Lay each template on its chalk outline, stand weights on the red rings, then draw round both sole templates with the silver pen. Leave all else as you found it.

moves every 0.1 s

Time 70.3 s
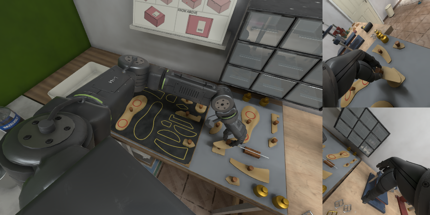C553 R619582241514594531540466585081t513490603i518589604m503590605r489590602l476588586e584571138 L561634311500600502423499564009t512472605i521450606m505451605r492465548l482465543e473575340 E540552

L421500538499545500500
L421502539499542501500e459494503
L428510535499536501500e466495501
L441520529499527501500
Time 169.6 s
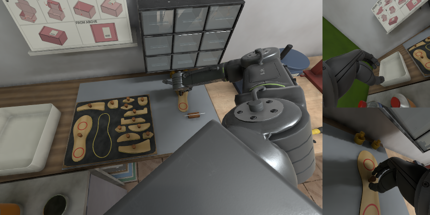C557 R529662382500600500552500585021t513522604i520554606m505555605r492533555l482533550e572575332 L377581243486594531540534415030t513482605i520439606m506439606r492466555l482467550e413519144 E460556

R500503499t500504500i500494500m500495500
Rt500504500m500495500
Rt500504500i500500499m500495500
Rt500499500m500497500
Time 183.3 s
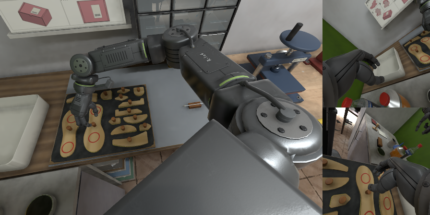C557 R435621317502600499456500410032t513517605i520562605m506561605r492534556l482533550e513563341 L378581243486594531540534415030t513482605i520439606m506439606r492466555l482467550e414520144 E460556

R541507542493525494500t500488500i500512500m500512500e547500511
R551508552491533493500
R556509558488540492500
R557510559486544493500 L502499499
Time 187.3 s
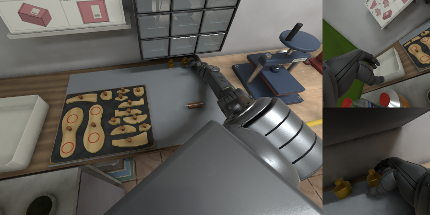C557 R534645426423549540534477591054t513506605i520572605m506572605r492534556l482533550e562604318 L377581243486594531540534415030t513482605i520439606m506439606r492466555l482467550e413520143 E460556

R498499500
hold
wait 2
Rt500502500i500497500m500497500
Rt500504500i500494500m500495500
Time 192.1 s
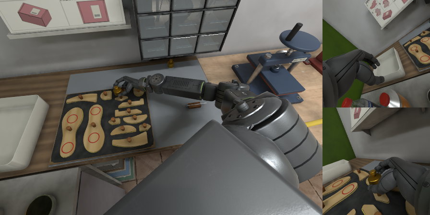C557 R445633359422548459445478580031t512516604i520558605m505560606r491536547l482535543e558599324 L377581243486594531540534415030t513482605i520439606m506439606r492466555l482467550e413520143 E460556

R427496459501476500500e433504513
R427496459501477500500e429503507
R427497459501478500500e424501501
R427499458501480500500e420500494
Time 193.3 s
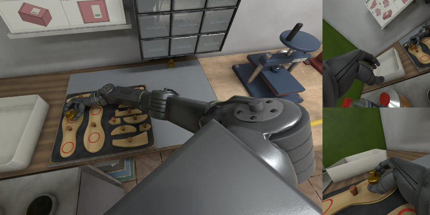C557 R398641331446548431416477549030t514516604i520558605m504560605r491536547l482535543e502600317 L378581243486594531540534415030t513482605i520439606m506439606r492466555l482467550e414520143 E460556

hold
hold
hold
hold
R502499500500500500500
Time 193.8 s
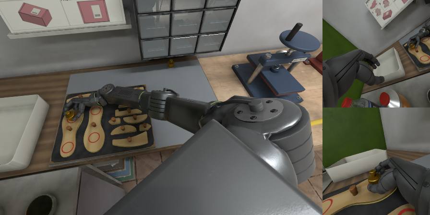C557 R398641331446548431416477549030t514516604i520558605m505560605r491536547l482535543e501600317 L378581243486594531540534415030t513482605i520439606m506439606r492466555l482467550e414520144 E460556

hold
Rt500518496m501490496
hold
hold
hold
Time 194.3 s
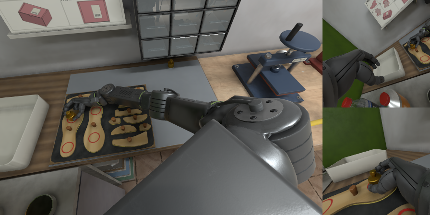C557 R399641331446548431416477549031t513516604i520558605m505560605r491536547l482535543e502600317 L378581243486594531540534415030t513482605i520439606m506439606r492466555l482467550e414520144 E460556

hold
hold
Rt501517497m500490497
Rt501508499i499497500m500495499
Rt501500500i500501500m500501500
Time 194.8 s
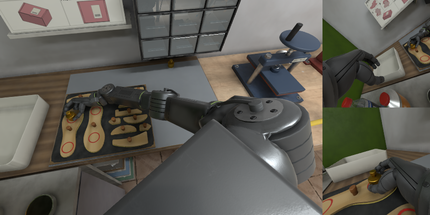C557 R399641331446548431416477550031t512516605i520558605m505560606r491536547l482535543e502600317 L378581243486594531540534415030t513482605i520439606m506439606r492466555l482467550e414520144 E460556

Rt500499500
Rt500499500i500502500m500501500
Rt500498500i500502500m500502500
Rt500497500i500504500m500503500
Rt500492500i499512500m500509500r500500501l500499503
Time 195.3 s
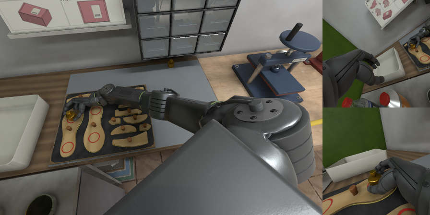C557 R399641331446548431416477549037t512513605i520561605m505564606r491536547l482535543e502600317 L378581243486594531540534415030t513482605i520439606m506439606r492466555l482467550e414520144 E460556

Ri499513500m500509500r500498505
Ri500509500r500499504l501498503
Ri500503500r500498506l501499504
Rr500499504
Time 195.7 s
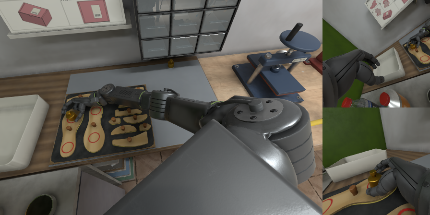C557 R399641331446548431416477549054t512506605i520573605m505572606r492535552l482533547e502600317 L378581243486594531540534415030t513482605i520439606m506439606r492466555l482467550e414520144 E460556

Ri500499500r500499504l500500503
hold
hold
R502499501
R504500504
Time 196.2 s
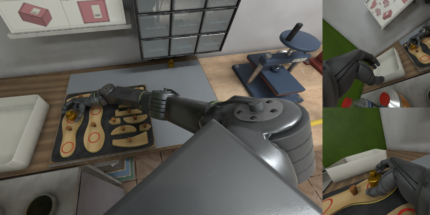C557 R399641331446548431416477549054t512506605i520572605m505572606r492534555l482533550e502600317 L378581243486594531540534415030t513482605i520439606m506439606r492466555l482467550e414520144 E460556

R507499509
R512498516
R519489525500501500500
R528478535500503500500
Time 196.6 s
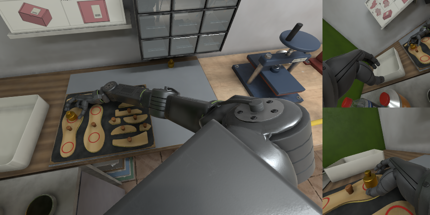C557 R402640336446548431416477550054t512506605i520572605m505572606r492534555l482533550e503599318 L378581243486594531540534415030t513482605i520439606m506439606r492466555l482467550e414520144 E460556

R541473542500509500500
R555477545500516500500e574502527
R567485544500523500500
R573493541500528500500
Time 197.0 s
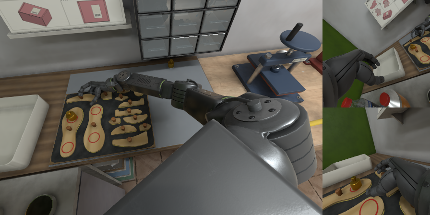C557 R417633351436549440425478562054t512506605i520572605m505572606r492534555l482533550e524599327 L378581243486594531540534415030t513482605i520439606m506439606r492466555l482467550e414520143 E460556

R575498539500532501500
R575500538500534501500
R575501537500536501500
R574501537500538501500e562484493
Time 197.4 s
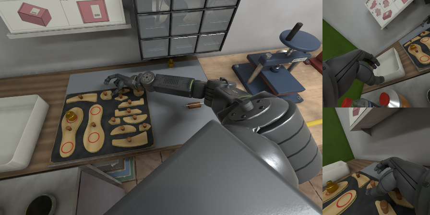C557 R441632365419549469454477586054t512506605i520572605m505572606r492534555l482533550e551598327 L378581243486594531540534415030t513482605i520439606m506439606r492466555l482467550e414520144 E460556

R574501537500539500500e553484492
R573502538499540500500e544485491
R573503538499539500500
R572502538500539500500
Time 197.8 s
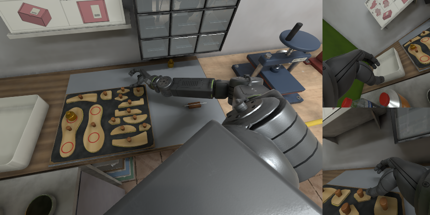C557 R465633380413549507496478597054t512506605i520572605m505572606r492534555l482533550e568593324 L377581243486594531540534415030t513482605i520439606m506439606r492466555l482467550e413520144 E460556

R572502538500538500500
R572503539500537500500
R571506539500535500500
R570509540500533500500
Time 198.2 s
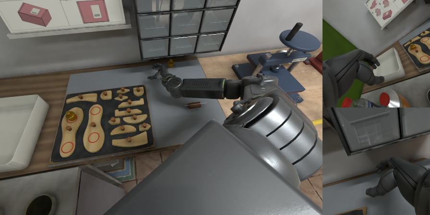C557 R489633394423549542536478591054t512506605i520572605m505572606r492534556l482533550e575590322 L377581243486594531540534415030t513482605i520439606m506439606r492466555l482467550e413520144 E460556

R567516541500529500500
R564523543500524499500
R557525541500517499500
R548521537
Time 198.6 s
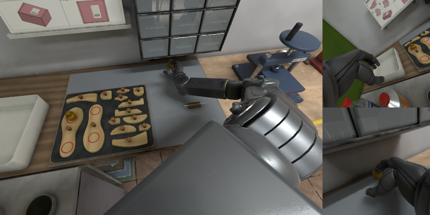C557 R511640409438549562560478577054t512506605i520572605m505572606r492534556l482533550e575591321 L377581243486594531540534415030t513482605i520439606m506439606r492466555l482467550e413520144 E460556

R535512526
R520506514
hold
hold
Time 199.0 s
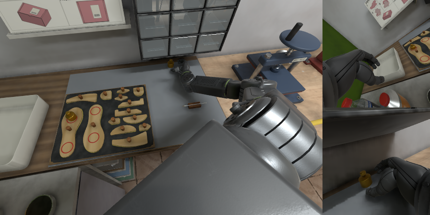C557 R520643415441549564563478575054t512506605i520572605m505572606r492534556l482533550e574592321 L377581243486594531540534415030t513482605i520439606m506439606r492466555l482467550e413520144 E460556

hold
R499500500
R496501505
R492502510
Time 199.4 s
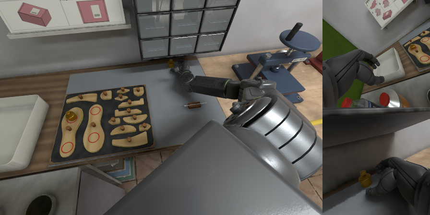C557 R519643416441549564563478575054t512506605i520572605m505572606r492534556l482533550e573592321 L377581243486594531540534415030t513482605i520439606m506439606r492466555l482467550e413520144 E460556

R488502514
R486502514
R488501511
R491500507
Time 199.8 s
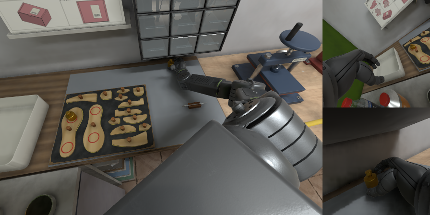C557 R515644421441549564563478575054t512506605i520572605m505572606r492534556l482533550e567595323 L377581243486594531540534415030t513482605i520439606m506439606r492466555l482467550e413520144 E460556

hold
hold
hold
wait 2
Rt500505500i500495500m500495499
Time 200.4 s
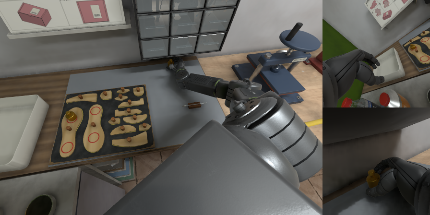C557 R514644422441549564563478575054t512506605i520572605m505572606r492534556l482533550e565596323 L377581243486594531540534415030t513482605i520439606m506439606r492466555l482467550e413520144 E460556

hold
Ri500495500m500495500
Rt500504500i500495500m500495500
Rt500504500i500495500m500495500
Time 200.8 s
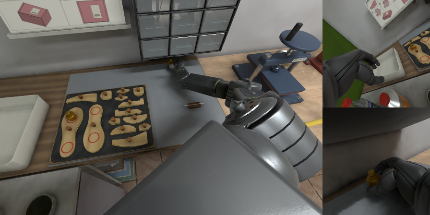C557 R514644422441549564563478575043t513511605i520566605m505566605r492534556l482533550e565596323 L377581243486594531540534415030t513482605i520439606m506439606r492466555l482467550e413520144 E460556

Rt500504500i500495500m500495500
Rt500504500i500495500m500495500
Rt500499500i500495500m500495500
Rt500499500i500501500m500495500
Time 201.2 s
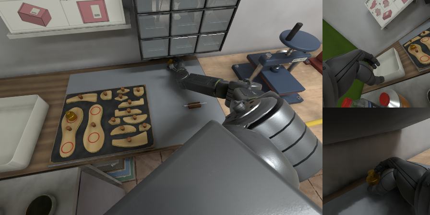C557 R514644422441549564563478575036t513512605i520561605m505560605r492534556l482533550e565596323 L377581243486594531540534415030t513482605i520439606m506439606r492466555l482467550e413520144 E460556

Rt500505499i500499499m500499499
Rt501514498i500496499m500497499r500501498l500500499
Rt501516497i499494499m500496498r500500497l501500498
Rt500512499m500496499
Rt501512498i499494499m500495498r500500498l501501498
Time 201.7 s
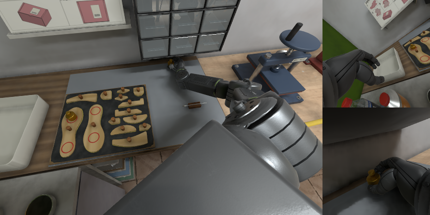C557 R514644422441549564563478575034t513515604i520561605m505560605r492534553l482533548e565596323 L377581243486594531540534415030t513482605i520439606m506439606r492466555l482467550e413520144 E460556

Rm500494498r500500498l501500498
Rt501513498r500500498l500500498
Rr500500498l500500498
Rt501514497i499493499r500500498l500500498
Rr500500498
Rr500501498l500501498
R499499498t501515497m500493498
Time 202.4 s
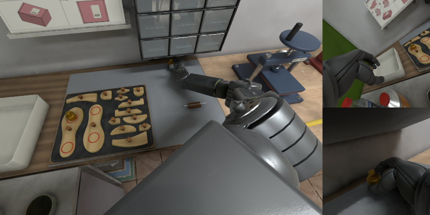C557 R514644422441549564563478575033t513515604i520561605m505560605r492534549l482533544e565596323 L377581243486594531540534415030t513482605i520439606m506439606r492466555l482467550e413520144 E460556

R489497490r500501499e500498501
R477492480r500501499l500501499
R462480468500498500500t501516497i499492498m499492497
R454469459500496500500t502517496m499491497
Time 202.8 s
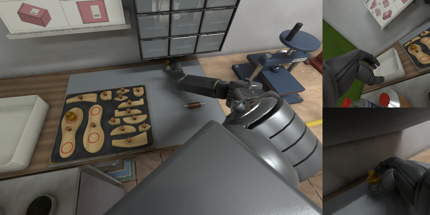C557 R508642416441549564563478575032t512516604i520560605m505561605r492535548l482535543e566595323 L377581243486594531540534415030t513482605i520439606m506439606r492466555l482467550e413520143 E460556

R450466450501492500500t502519496i499491498m500489497r499501499
R449471444501489500500i499493499
R449482440501486501500
R448490438500484501500e498505497
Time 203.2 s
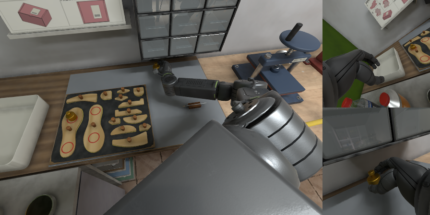C557 R491633399435549558555477581031t512516604i520558605m505561606r491536547l482535543e569594322 L377581243486594531540534415030t513482605i520439606m506439606r492466555l482467550e413520143 E460556

R448496437500483501500e495508497
R448498437500482500500
R448498437500482500500
R448498437500481501500
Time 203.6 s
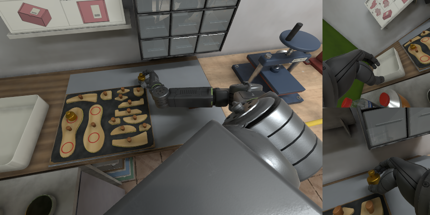C557 R473632378425549544538478590031t512516604i520558605m505561606r491536547l482535543e567598321 L377581243486594531540534415030t513482605i520439606m506439606r492466555l482467550e413520143 E460556

R448498437500480501500
R448498436500480501500
R448498436501480500500
R448498437500480500500
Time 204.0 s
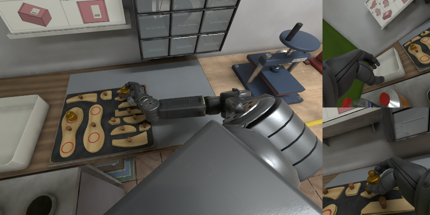C557 R455632356417549527518478596031t512516604i520558605m505561606r491536547l482535543e560604319 L377581243486594531540534415030t513482605i520439606m506439606r492466555l482467550e413520144 E460556

R448498438500480500500
R448498437500480501500e467514496
R448498437500481501500
R448499437500482501500t503518496m500488496
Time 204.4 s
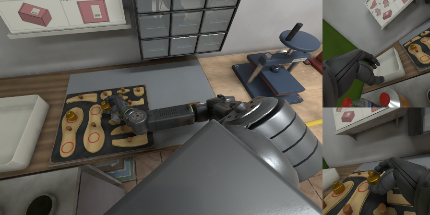C557 R437632335413549508496477597031t512516604i520558605m505561606r491536547l482535543e550609317 L377581243486594531540534415030t513482605i520439606m506439606r492466555l482467550e413520144 E460556

R448498437500483500500
R449499437500484500500
R449500437500484500500
R450504439500486500500
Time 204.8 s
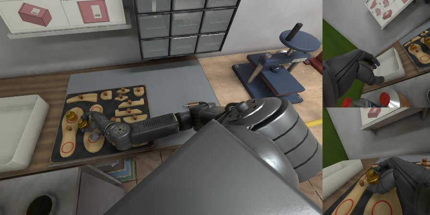C557 R419633314413549491478478595031t512516604i520558605m505560606r491536547l482535543e535614313 L378581243486594531540534415030t513482605i520439606m506439606r492466555l482467550e414520144 E460556

R457512447500489500500
R467520458500492500500
R481521474
R492516488
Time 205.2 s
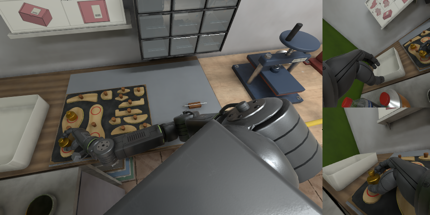C557 R406638298415549482468477592031t513516604i520558605m505560606r491536547l482535543e523618306 L378581243486594531540534415030t513482605i520439606m506439606r492466555l482467550e414520144 E460556

R499510497
R502507500
hold
hold
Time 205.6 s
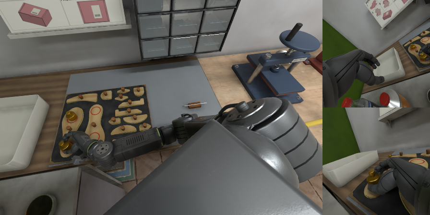C557 R405641298415549482467477592031t513516604i520558605m505560606r491536547l482535543e522618304 L378581243486594531540534415030t513482605i520439606m506439606r492466555l482467550e413520144 E460556

hold
hold
hold
R501499500500500500500
hold
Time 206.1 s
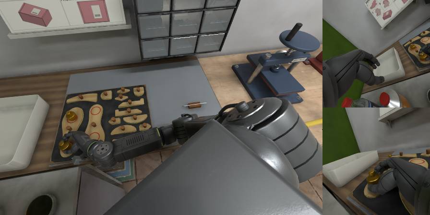C557 R405641298415549482468477592031t513516604i520558605m505560606r491536547l482535543e522618304 L378581243486594531540534415030t513482605i520439606m506439606r492466555l482467550e413520144 E460556

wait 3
R502499500
hold
hold
Rm500489496
Rt500508498i499497499m500495498
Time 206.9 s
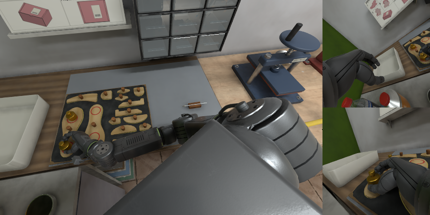C557 R405641298415549482467477592031t513516604i520558605m505560606r491536547l482535543e522618304 L378581243486594531540534415030t513482605i520439606m506439606r492466555l482467550e414520144 E460556

Rt500499500i500501500m500500501
Rm500501500
Rt501499500i500502500m500502500
R501500500t501499500i500503500m500502499
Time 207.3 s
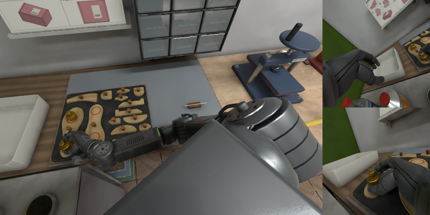C557 R405641298415549482467477592034t513514604i520559605m505562606r491536547l482535543e522618304 L378581243486594531540534415030t513482605i520439606m506439606r492466555l482467550e414520144 E460556

Rt500497500i500504500m500503500
Rt500492500i500512500m500509500r500500501l500499501
Ri500513500m500509500r500498505l500498505
Ri500509500r500499504l500499503
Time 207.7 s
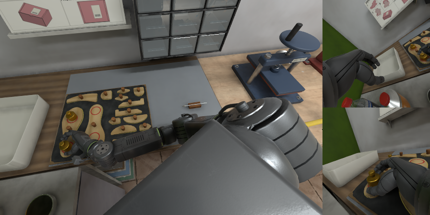C557 R405641298415549482467477592050t513508604i520570605m505570606r491535549l481534544e522618304 L378581243486594531540534415030t513482605i520439606m506439606r492466555l482467550e414520144 E460556

Ri500503500r501498504
Rr501498503l501499502
Rr500499503l501499503
Rr500501503l501500504
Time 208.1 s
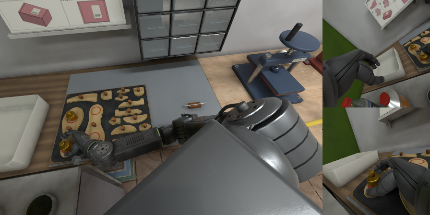C557 R405641298415549482467477592055t513506604i520573605m505573606r492533553l482533548e522618304 L378581243486594531540534415030t513482605i520439606m506439606r492466555l482467550e414520144 E460556

Rr500500501l500500501
R503500500r500501501l500500501
R506500501
R512500503
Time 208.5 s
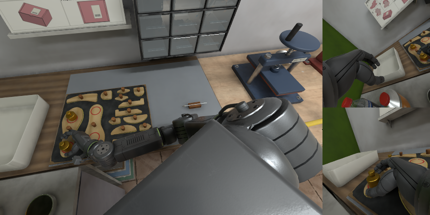C557 R406641298415549482467477592055t513505604i520573605m505573606r492534555l482533550e523618304 L378581243486594531540534415030t513482605i520439606m506439606r492466555l482467550e414520144 E460556

R519498506
R524487503
R526470494
R529455482
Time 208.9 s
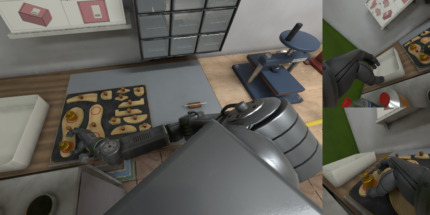C557 R412637298415549482468477592055t513505604i520573605m505573606r492534555l482533550e529618307 L378581243486594531540534415030t513482605i520439606m506439606r492466555l482467550e414520144 E460556

R534448473
R536451470
R534459473
R525471481
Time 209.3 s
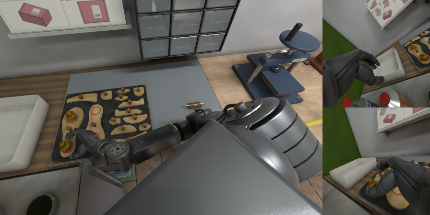C557 R423621290415549482468477592055t513505604i520573605m505573606r492534555l482533550e535617309 L378581243486594531540534415030t513482605i520439606m506439606r492466555l482467550e414520144 E460556

R514484490
hold
hold
hold
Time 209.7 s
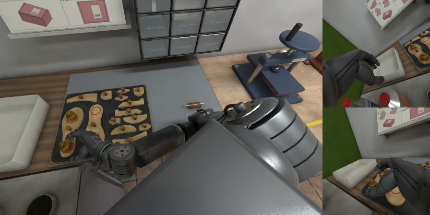C557 R426618287415549482468477592055t513505604i520573605m505573606r492534555l482533550e537617308 L377581243486594531540534415030t513482605i520439606m506439606r492466555l482467550e413520144 E460556

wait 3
R502499500
R503499500
hold
hold
